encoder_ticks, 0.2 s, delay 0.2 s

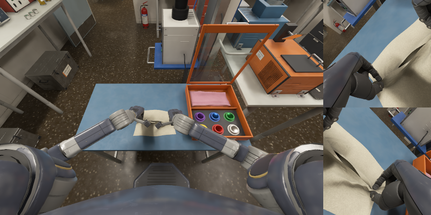R joints 55 32 -111 106 0 -71 57, 406 -58 14, -1 0 -100, 99 15 -1, 0, tips 15 34 123, 17 49 122, 7 45 62, -10 42 56, -22 42 51. L joints 69 44 -115 110 13 -60 45, 418 124 24, 0 0 -100, -96 26 0, 0, tips 15 -38 123, 17 -53 124, 7 -45 63, -11 -43 56, -22 -42 51. Torso joints 618. Base. Head 0 58. Camera 101 1 665, 53 0 -85, 0 -100 0
2672,2415,788,3255,2049,1238,2693,0,15,34,123,17,49,122,7,45,62,-10,42,56,-22,42,51,2828,2545,735,3295,2200,1367,2561,0,15,-38,123,17,-53,124,7,-45,63,-11,-43,56,-22,-42,51,618,0,0,2048,2048,2707

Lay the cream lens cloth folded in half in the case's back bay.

2664,2418,807,3279,2058,1210,2684,0,17,48,119,19,40,119,7,45,63,-11,43,56,-21,41,52,2829,2546,733,3296,2199,1367,2562,0,17,-52,118,19,-42,119,7,-44,63,-11,-43,56,-21,-41,52,618,0,0,2048,2048,2707
